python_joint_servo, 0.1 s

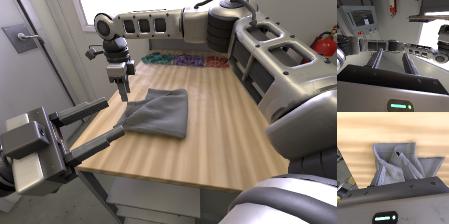R joints 108 26 -109 70 109 -85 -19, 547 -164 917, 0 0 -100, 86 -51 0, 44. L joints 52 43 -62 132 -70 15 124, 314 -63 1029, 2 -99 10, 96 5 29, 56. Torso joints 308. Base. Head -34 40. Camera 110 -48 1191, 63 -43 -64, -56 -83 0
right.servo_j([1.884, 0.454, -1.902, 1.214, 1.902, -1.492, -0.336])
right.gripper.move(0.044)
left.servo_j([0.915, 0.748, -1.086, 2.298, -1.214, 0.262, 2.168])
left.gripper.move(0.056)
torso.move(0.308)
base.move(0.000, 0.000, 0.000)
head.move(-0.600, 0.699)

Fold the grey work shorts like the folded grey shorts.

right.servo_j([1.877, 0.475, -1.911, 1.207, 1.895, -1.485, -0.243])
